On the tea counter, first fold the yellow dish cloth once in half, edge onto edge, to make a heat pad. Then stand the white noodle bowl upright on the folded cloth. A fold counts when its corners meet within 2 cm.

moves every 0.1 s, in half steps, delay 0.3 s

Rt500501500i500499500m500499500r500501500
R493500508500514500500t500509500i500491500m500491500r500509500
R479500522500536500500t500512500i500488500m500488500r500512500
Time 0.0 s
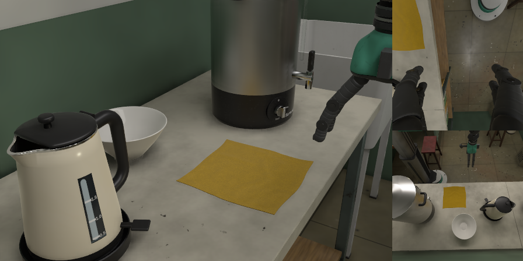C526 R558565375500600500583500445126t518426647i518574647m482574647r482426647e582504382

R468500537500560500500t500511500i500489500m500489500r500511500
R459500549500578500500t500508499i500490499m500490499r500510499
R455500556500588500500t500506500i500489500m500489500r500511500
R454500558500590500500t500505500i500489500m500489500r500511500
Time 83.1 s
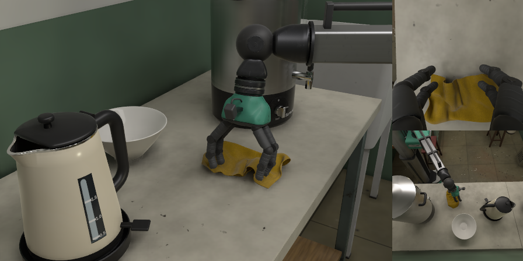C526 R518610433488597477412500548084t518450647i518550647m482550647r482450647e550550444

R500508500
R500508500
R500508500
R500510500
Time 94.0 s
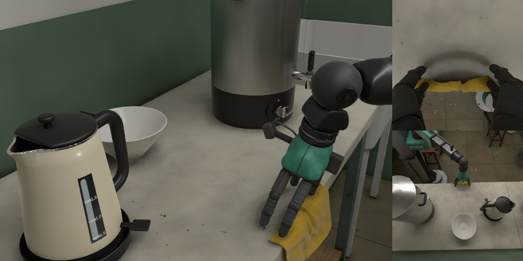C526 R539614406482597514555499584122t518431647i518569647m482568647r482431646e575554402

Rm500492502
R496502501
R485502505
R472502513
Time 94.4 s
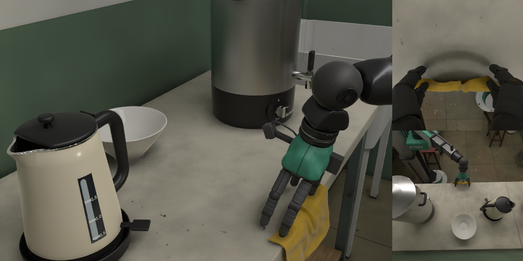C526 R539614406482597514555499584122t518431647i518569647m482568647r482431646e574554402

R461500520
R455500524
R455502524r500506502
R456502522m500493502r500506502
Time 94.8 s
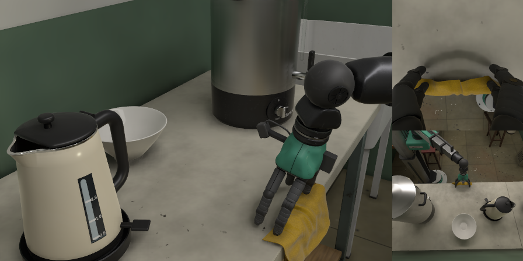C526 R534614409482598513555499583122t518431647i518569647m482568647r482431646e570554404

R455500524
R453500524
R455500524m500493503
R455502524
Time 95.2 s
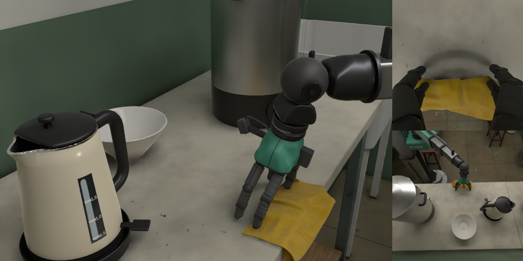C526 R526614413482598513555499583122t518431647i518569647m482569646r482431647e561554408

R455502524
R460502522r500505502
R466500518
R477500511
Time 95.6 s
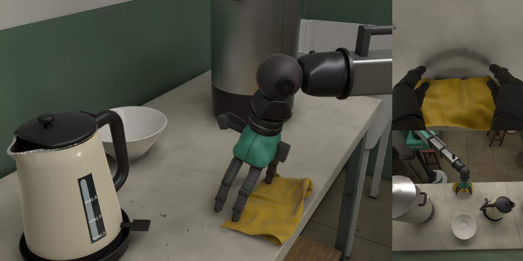C526 R517614418482598513555499583122t518431647i518569647m482570647r482431647e553554412

R487502506
hold
hold
Rm500491502
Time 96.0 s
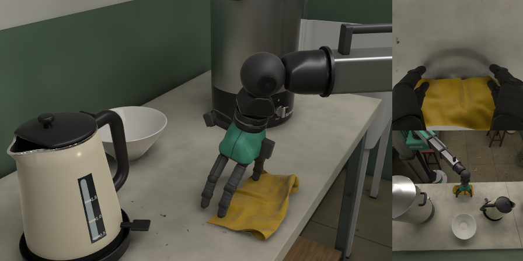C526 R513614420482598513555499583122t518431647i518569647m482570647r482431647e549554414

R495496502r500505501
R495482502e504482501
R497466503e504466501
R499454502m500501500r500499500e506458500
R500456500m500506499r500496499e504456499
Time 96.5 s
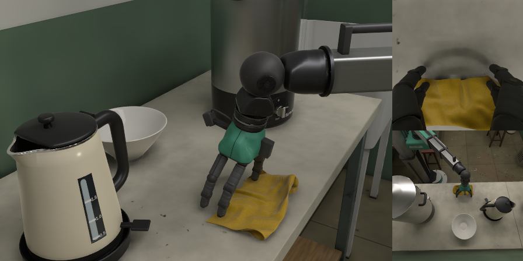C526 R513613420482597513555499583122t518431647i518569647m482564648r482435648e549553414

R500466500m500507498e503468499
Rr500497499
hold
hold
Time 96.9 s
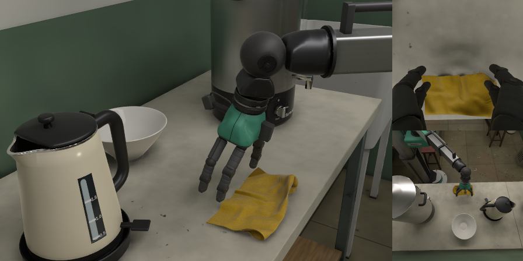C526 R513604421481597513555500583122t518431647i518569647m482566648r482433647e549544414

hold
hold
R500500500500498500500t500509500i500492500m500492500r500508500
R502500501500496500500t500513500i500488500m500488500r500512500
R505500504500492500500i500489500m500488500r500511500
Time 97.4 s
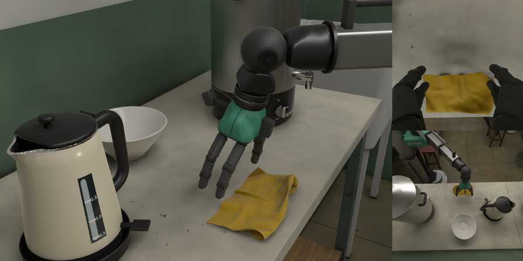C526 R513603421481597513555500583122t518431647i518569647m482569647r482431647e549544414

R506500506499488502500t500506500i500489500m500489500r500511500
R507500509499484502500t500504500i500488500m500488500r500511500
R511500510500480500500t500504500i500489500m500488500r500511500
R511500510500476500500t500506500i500489500m500488500r500511500
